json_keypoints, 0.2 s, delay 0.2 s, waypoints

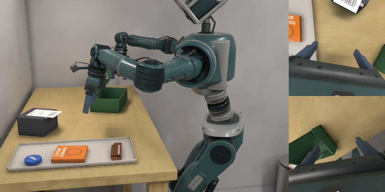R 495 -166 105, 0 25 -97, -21 -95 -25, 110. L 414 360 115, 25 6 -97, 25 -97 1, 110. Base. Camera -158 1500 512, 28 -92 -27, -96 -29 0
{"right": {"points": [495.9, -196.2, 221.5, 508.9, -104.2, 121.5, 482.0, -227.3, 89.4]}, "left": {"points": [384.6, 353.3, 231.5, 430.1, 297.1, 115.8, 398.0, 423.1, 115.0]}, "base": [0.0, 0.0, 0.000]}

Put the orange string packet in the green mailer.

{"right": {"points": [467.8, -180.3, 212.5, 471.0, -95.4, 105.8, 491.0, -222.1, 84.7]}, "left": {"points": [387.0, 473.1, 226.9, 418.1, 415.7, 107.0, 381.9, 540.5, 108.3]}, "base": [-0.5, -0.1, 0.000]}
